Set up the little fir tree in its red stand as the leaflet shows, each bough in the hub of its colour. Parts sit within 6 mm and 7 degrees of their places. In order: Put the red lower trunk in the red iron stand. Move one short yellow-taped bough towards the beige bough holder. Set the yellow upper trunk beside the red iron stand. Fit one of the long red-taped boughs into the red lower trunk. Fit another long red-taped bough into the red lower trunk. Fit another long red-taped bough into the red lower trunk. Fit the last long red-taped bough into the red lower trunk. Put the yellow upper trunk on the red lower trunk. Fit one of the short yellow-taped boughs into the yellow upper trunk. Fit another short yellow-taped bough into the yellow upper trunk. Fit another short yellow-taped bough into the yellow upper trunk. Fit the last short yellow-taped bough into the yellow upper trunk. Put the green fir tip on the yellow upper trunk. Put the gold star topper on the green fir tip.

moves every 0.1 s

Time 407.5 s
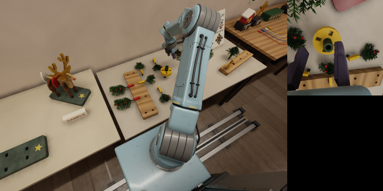C556 R550654429534594498552479418044e547561365

R442524484500505492500e466512513
R443523482501505491500e465513512
R445522480503504491500e464513511
R446522478504503491500e464513509
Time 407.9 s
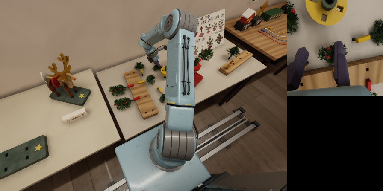C556 R525665421546589496543474414044e532566370

R448519477506503491500e463514507
R450518477507502491500e463514505
R453517476508501492500e464513503
R457515476509501494500e466512501
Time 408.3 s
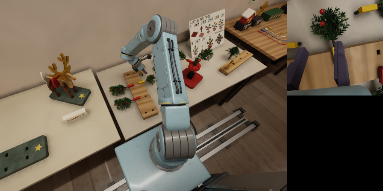C556 R503673411557582503537478410044e516572373

R462513477510501495500e469510499
R465512477509500495500e470511499
R468511479509499496500e472510498
R472510480509499498500e475509497
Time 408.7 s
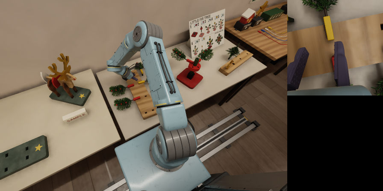C556 R489677403562577513536487408044e503577372

R476507483508499499500e479507496
R480506485507499499500e482507497
R484505487505500499500e486505497
R489504490504500500500e489503497
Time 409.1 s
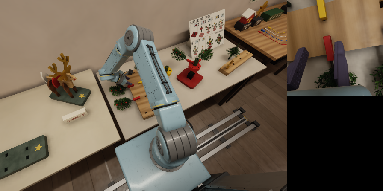C556 R479681395564574523537497407044e495580371

R492503494503500500500e493503498
R496501497
hold
hold
